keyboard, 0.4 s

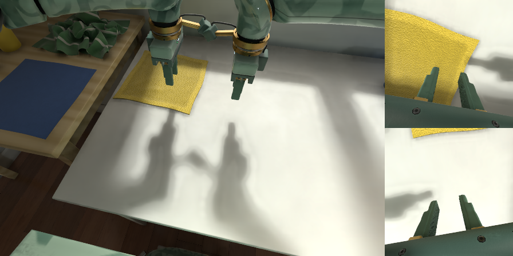R 117 359 351, 1 100 -1, 20 1 98, 36. L -57 356 400, 0 100 -1, -20 -1 -98, 34. Base. Head 12 57. Camera 447, 0 84 54, 100 0 0

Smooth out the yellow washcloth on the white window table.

B 0 93 0.0
